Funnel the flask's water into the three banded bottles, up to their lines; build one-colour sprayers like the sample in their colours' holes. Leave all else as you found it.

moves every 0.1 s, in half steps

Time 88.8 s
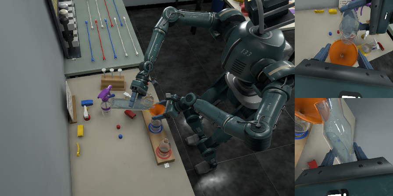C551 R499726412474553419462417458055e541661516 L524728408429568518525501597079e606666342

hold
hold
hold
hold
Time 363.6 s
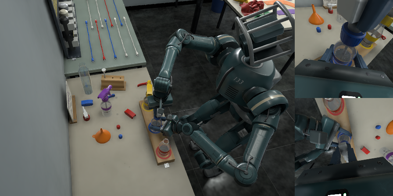C551 R529730406501600499403501478020e552669478 L524755409424549543549499587058e614722329

hold
hold
hold
hold
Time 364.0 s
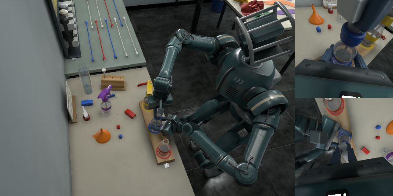C551 R529730406501600499403501478020e552669478 L524755409424549543549499587058e614722329

hold
hold
hold
hold
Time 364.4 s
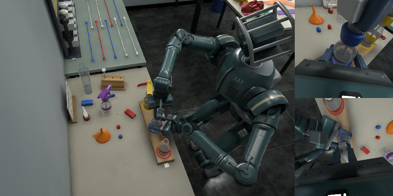C551 R529730406501600499403501478020e552669478 L524755409424549543549499587058e614722329

hold
R499502498500500500522 L501500502498502501515
hold
L500500500498500501500
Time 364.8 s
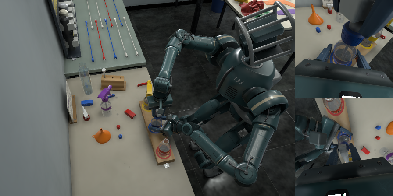C551 R529731406501600499403501477039e552669478 L524755409424549543550499587073e614722329

hold
hold
R500490500 L508494494
R500474500 L521486488
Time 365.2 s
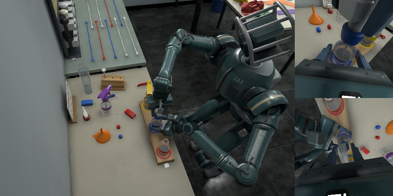C551 R529729406501600499403501478042e552669478 L525755409424549543549500587073e614722329

R499452503500496500500 L538470474
R498434504498488501500 L552456466502498499500
R492438510498462504500 L539426469
R485458517499428506500 L512396482
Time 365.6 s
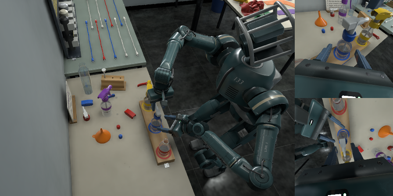C551 R528717407499600498409499458042e554665479 L534742403424549543548499587073e623715323

R478476524500404507500 L496376493
R477484527501394509500 L497372499
R477486527501390509500 L506382501
R477486527502390511500 L509402503
